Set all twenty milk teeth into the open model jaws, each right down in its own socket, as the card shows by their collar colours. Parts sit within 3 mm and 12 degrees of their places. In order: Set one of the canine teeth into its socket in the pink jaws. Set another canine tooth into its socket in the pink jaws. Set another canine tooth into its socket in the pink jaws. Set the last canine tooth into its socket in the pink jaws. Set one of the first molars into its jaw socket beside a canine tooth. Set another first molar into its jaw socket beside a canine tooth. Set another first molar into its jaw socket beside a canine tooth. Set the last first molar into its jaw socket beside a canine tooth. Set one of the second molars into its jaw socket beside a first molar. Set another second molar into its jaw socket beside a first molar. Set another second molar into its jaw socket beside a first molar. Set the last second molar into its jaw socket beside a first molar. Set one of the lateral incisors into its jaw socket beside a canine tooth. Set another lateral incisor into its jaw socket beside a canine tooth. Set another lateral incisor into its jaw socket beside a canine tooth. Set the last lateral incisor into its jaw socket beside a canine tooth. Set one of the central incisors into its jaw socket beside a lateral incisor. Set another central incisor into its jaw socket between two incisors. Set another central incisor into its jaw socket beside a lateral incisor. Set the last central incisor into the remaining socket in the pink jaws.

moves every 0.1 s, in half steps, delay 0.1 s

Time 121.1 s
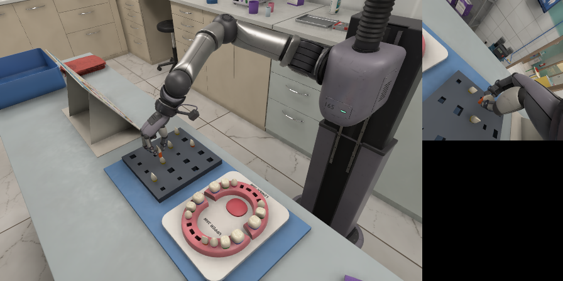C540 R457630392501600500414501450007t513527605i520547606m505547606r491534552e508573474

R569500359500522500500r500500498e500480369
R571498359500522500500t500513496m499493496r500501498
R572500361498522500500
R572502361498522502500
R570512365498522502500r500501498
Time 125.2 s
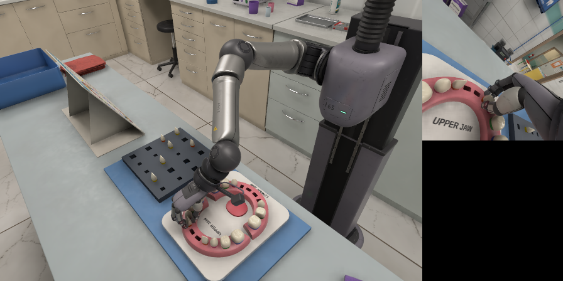C540 R479646344494600498406494466010t511526605i520548606m505549607r491536547e514575424

R503468506500498500500t500493500i500509500m500509500r500499502
R501460532500494500500t501495500i500509500m500509499r500499504e486474543
R500460566500490498500m500506499r500499504e475466577
R497470601500488498500t501500500r500499505e468466609
R499482625502486498500r500499504
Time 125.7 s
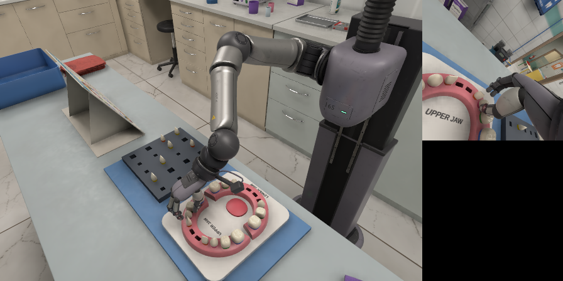C540 R479641350495600498407494463026t512519605i520558606m505559606r491535551e512571429

R498492637502484498500r500499504
R501496641502484498500
R501498641502482496500
R501500641504484496500e500512653
R499500641504484496500
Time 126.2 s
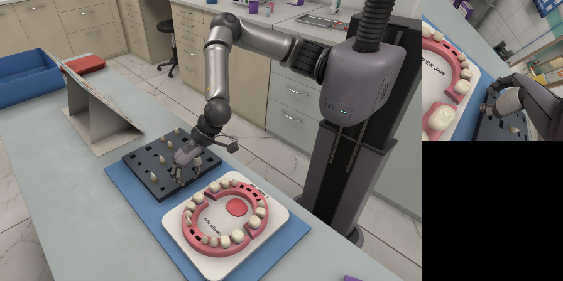C540 R478639377496600498412496453026t512520605i520559606m505559606r491534555e508566456

R499500641504484498500
R499498639502484498500
R501500639502482498500
R501504639502484496500
R500514633504484496500
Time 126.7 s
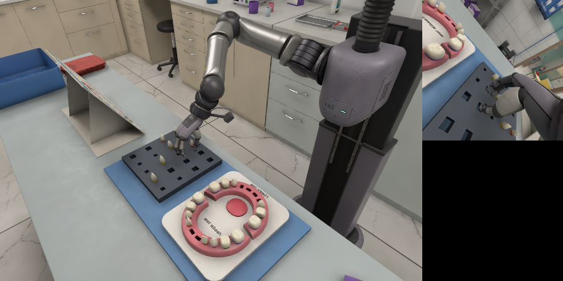C540 R477639405498600499418498443026t512520605i520559606m505559606r491534555e512574487

R502532612504484496500
R502550586504486498500
R503554552
R500550526
R501532510
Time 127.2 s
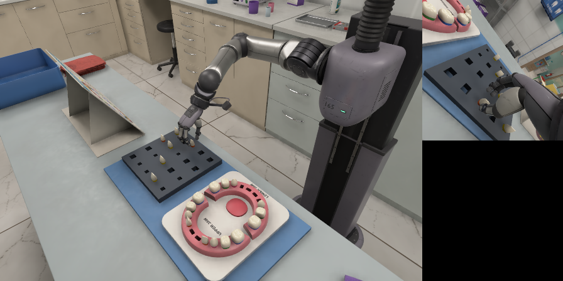C540 R477646424500600500423500436026t512520605i520559606m505559606r491534555e525599508

hold
R500506500500500500500
hold
hold
hold
R502498498
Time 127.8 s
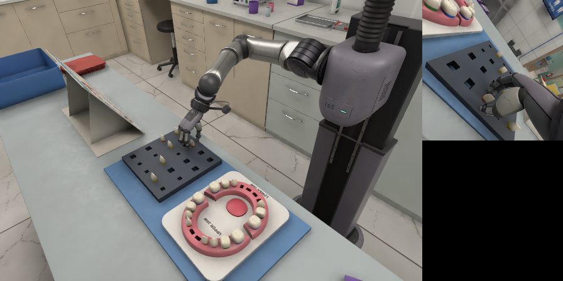C540 R477649425500600500423500436026t512520605i520559606m505559606r491534555e526601508

hold
hold
R502498496
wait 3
R498502498t500506500i500494500m500495500
Rt500507500m500494500
R498504498t500507500i500493500m500494500
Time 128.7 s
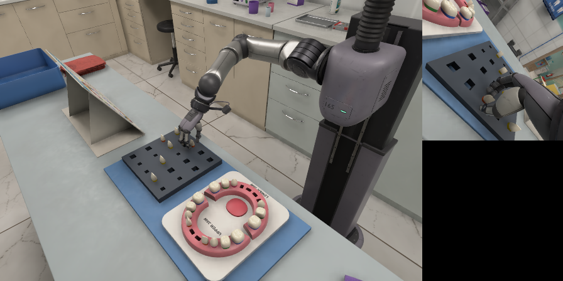C540 R477649424500600500423500436024t512521605i520557606m505558606r491534555e526601508

Rt500507499i500493499m500494499
Rt500506499i500493499m500494499
R500496500i500494500m500495500
R500484500t500502499i499499500m500499500
R502468498t501507498i499498499m500498499r500500499
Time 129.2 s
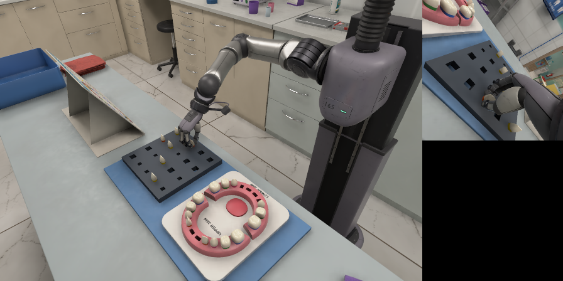C540 R477650424500600500423500436008t512528605i521548606m505550606r491534555e525600508

R503444490500504500500t502512496i498497498m500496497r500500497
R508424475500508500500t502513496i499495498
R519420442500514500500i499494497m500495497
R532432407500518500500i499493498r500500498e445362429
R545456379500520500500r500500498e438344391
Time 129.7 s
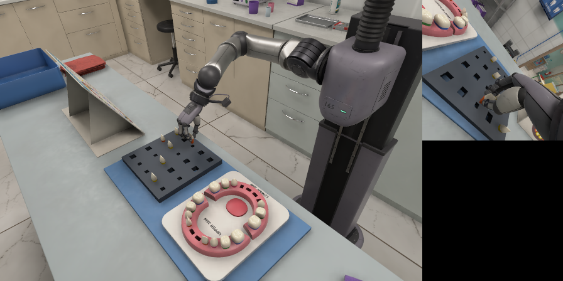C540 R477640421500600500421500439007t513530604i520549605m505550605r491534553e523596506

R558476366500520500500t501511496r500500498e443354365
R570490363500520500500e454380348
R578496364500520500500r500501498e465404340
R589500369498522500500
R595500377498522500500
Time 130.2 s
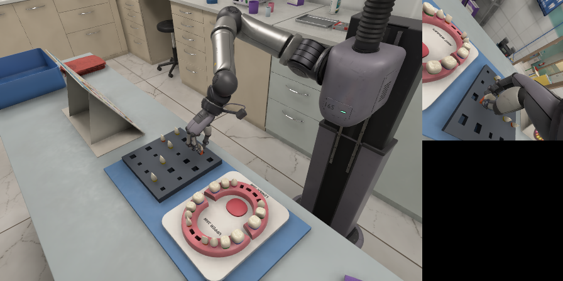C540 R488634397500600501413500450007t513530604i520548606m506550605r491534550e512568481

R604500384498522498500r500501498
R608500390498520498500e514466346
R615502399498520500500e524476349
R620506407500520500500e533486354
R615516419500520500500e538494366
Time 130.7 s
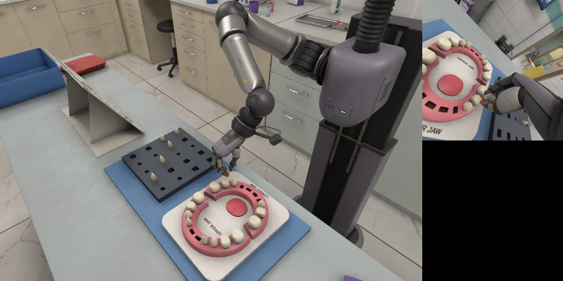C540 R507634374500600500407500463007t512530604i520548606m506550605r491536547e512558450

R602526434500518500500e539506382
R572532455
R544532476498508500500
R521524490
hold
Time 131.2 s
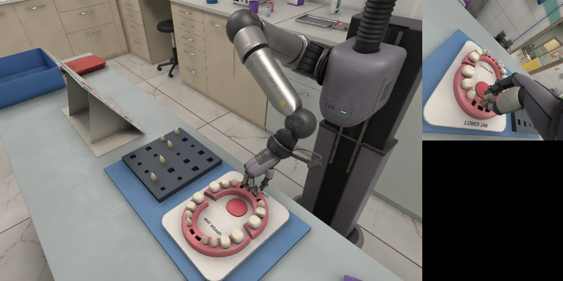C540 R524639362500600500403500474007t512530604i520548606m506550605r491536547e519559428

hold
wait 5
R500500502
hold
hold
hold
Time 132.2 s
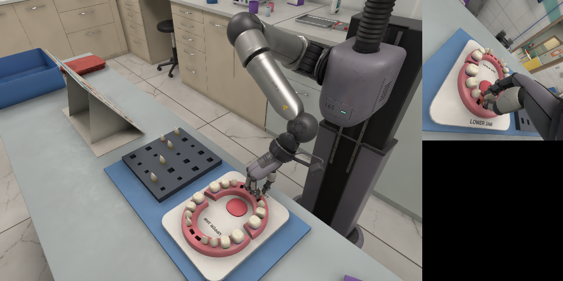C540 R525641362500600500403500475007t512530604i520548606m506550605r491536547e519559427

hold
R504500500498500504500
R506502499495500512500
R508506499493500517500
R508510499
R504512500
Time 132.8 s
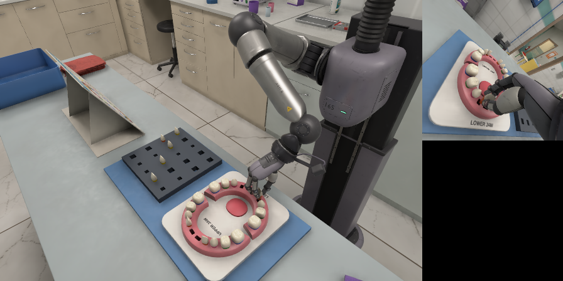C540 R525642362494600497403494475007t512530604i520548606m506550605r491536547e520559426

R502514500
R502514502
R502514502
R502514500
R502516500
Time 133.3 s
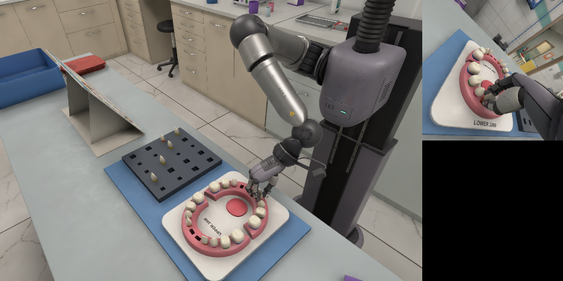C540 R526644362493600497404492475007t512530604i520548606m506550605r491536547e521560424

R502516500
R502512500
hold
hold
hold
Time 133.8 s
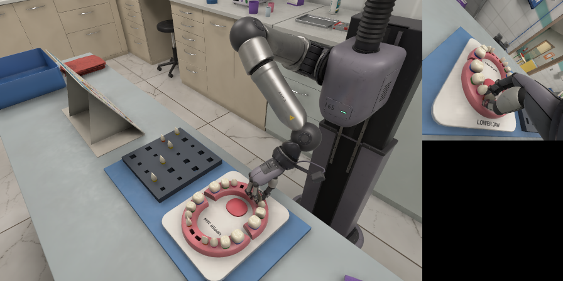C540 R526647362492600497404492475007t512530604i520548606m506550605r491536547e521561422

R502498500t501507498i499496498m499497499
R502496500t500502500i500499500m500499500
Rt500499500i500501500m500501500
R502492500t500498500i500502500m501502500
R502478500t500497500i500504500m500504500
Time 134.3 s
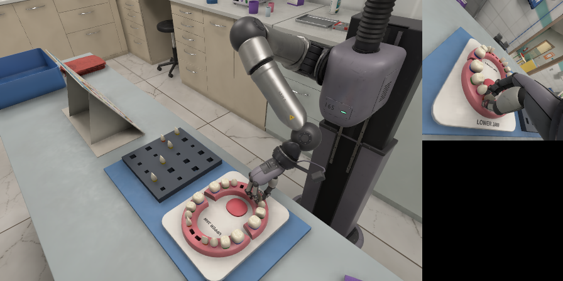C540 R526647362493600497404492475009t512528605i520549606m505551605r491536547e521561423

R496464504t500495500i500507500m500506500r500500501e496484520
R472458527500496500500t500493500i500508500m500506500r500499504e481478554
R441462556502490500500m500504500r500498505e466480591
R413474582502486500500r500498505e455486625
R396486598502482498500r500499504
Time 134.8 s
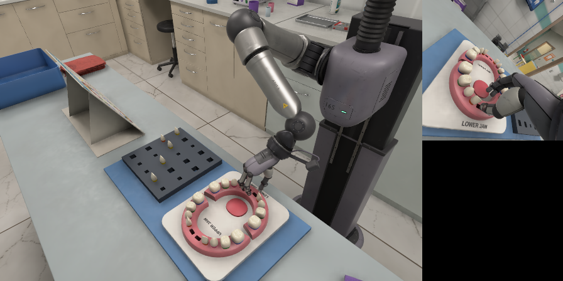C540 R520640366493600497404492472024t512521605i520558606m506558605r491534551e519558429

R391494604502482498500r500500503
R389498606504482498500
R391498606504482498500
R391500606504482498500e495540663
R391500604502482498500
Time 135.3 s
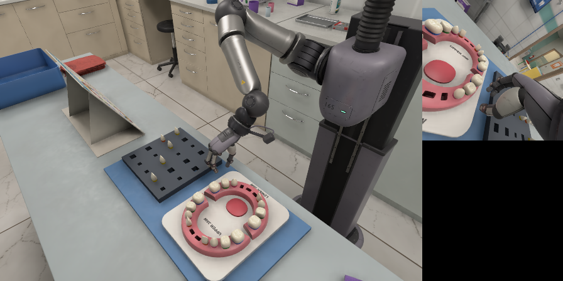C540 R499639387495600498408494461026t512520604i520559606m506558605r491534555e512559459

R389500606502482498500
R389500605502482498500
R389500605502482498500
R389500605504482498500
R389500605504480498500e528574586
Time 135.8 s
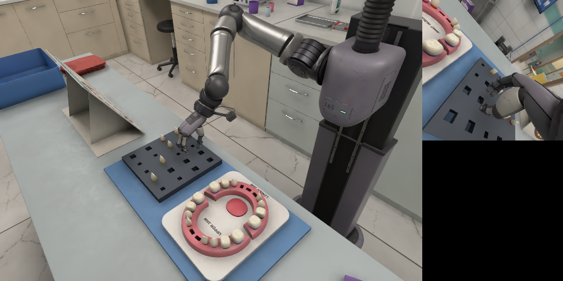C540 R477639408497600498414497450026t512520604i520559606m506558605r491534555e515569488

R389502605504480498500e522582568
R391508604502480498500e517580551
R402526593502482500500e511558531
R419544578502484500500e501530508
R446554551e493510495
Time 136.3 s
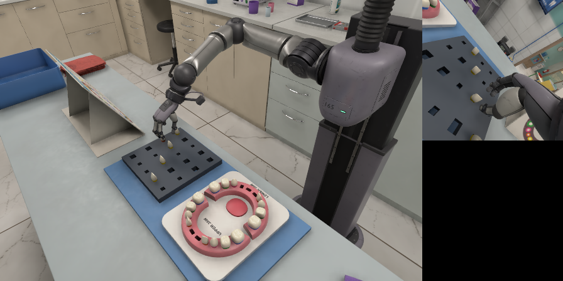C540 R456641428500600499421499439026t512520604i520559606m506558605r491534555e519584501

R472550527e491500489
R491534509e495500494
hold
hold
hold
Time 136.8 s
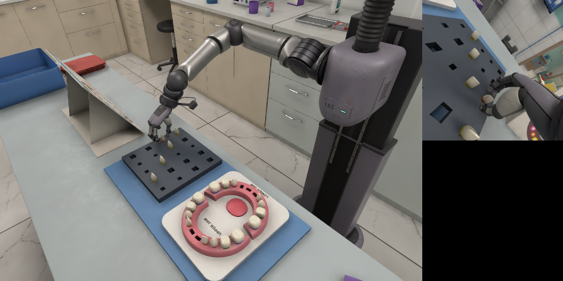C540 R451649433500600500423500436026t512520604i520559606m506558605r491534555e518585500

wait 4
R502498498
hold
hold
R500500498t501504500i499494500m500496500
R500502498t501505500m500495500
Rt500505500i500493500m500495500
R500502498t500504500i500493500m500495500
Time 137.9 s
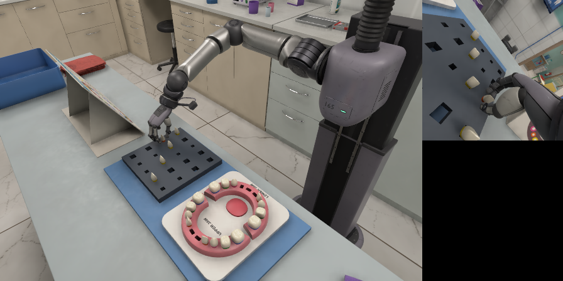C540 R450650433500600500423499436019t513523604i520555606m506555605r491534555e518584499

Rt500504500i500493500m500495500
R502498500t500504500i500493499m500495500
R502486500m500495500
R502468500t500500499i500499499m500494500
R504440498500496500500t501505498i499497499m499498499
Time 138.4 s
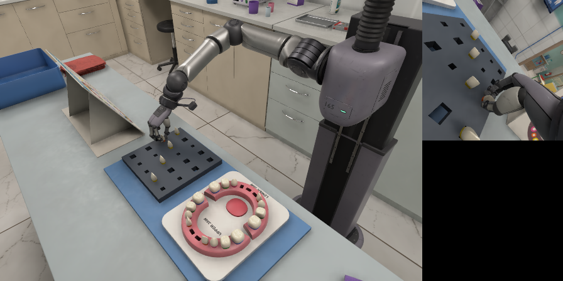C540 R450650433500600500423500436009t512527605i521547606m506549606r491534555e518584499

R507416493500492500500t501511497i499495499m499498498r500500498
R531408469500488500500e509500511
R557416443500484500500i499495498m500497498r500500497e504494504
R583440416502482500500t501508498e497482492
R598462403502480500500i498495498m500495498r500500498
